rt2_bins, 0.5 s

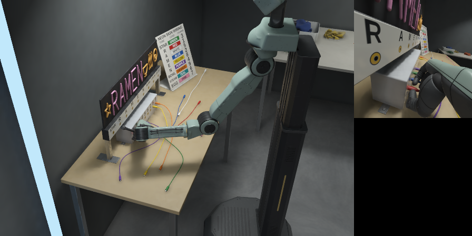R 707 -64 901, 39 -33 -86, -29 -93 22, 5, tips 22 39 128, 24 74 131, 8 53 89, -14 49 79. Base. Camera 323 1687 2305, 7 -81 -59, -100 -9 0

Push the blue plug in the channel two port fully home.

0 116 128 148 132 127 128 242 128 128 128 128 128 128 128 128 128 128 128 129 128 128 128
